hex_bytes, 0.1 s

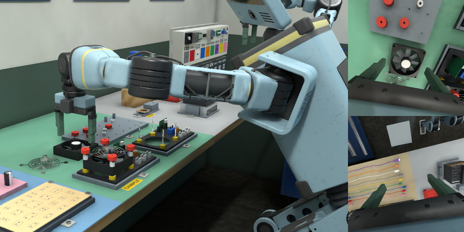R 336 197 1870, 0 100 0, -46 0 -89, 110. L -271 415 1173, 0 100 0, 89 0 -46, 104. Base. Camera 470, 1 28 96, 100 -4 0

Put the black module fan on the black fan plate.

8008008008008008000007FF8008358008008000E6800800800
